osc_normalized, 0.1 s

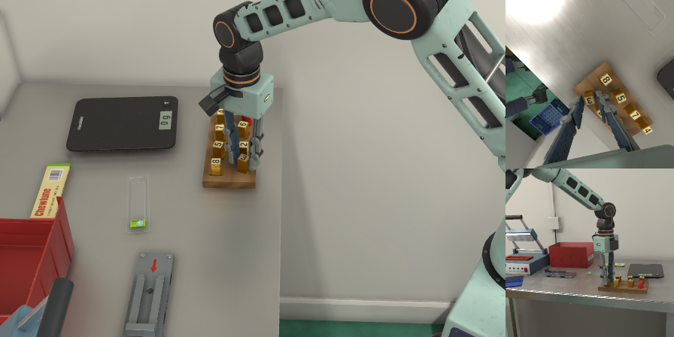R 566 -3 951, 0 0 -100, 99 12 0, 30. Camera -2 787 1829, 42 -60 -68, -83 -56 -1

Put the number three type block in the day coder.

[-0.001, 0.002, 0.000, 0.000, 0.000, 0.000, 0.88]
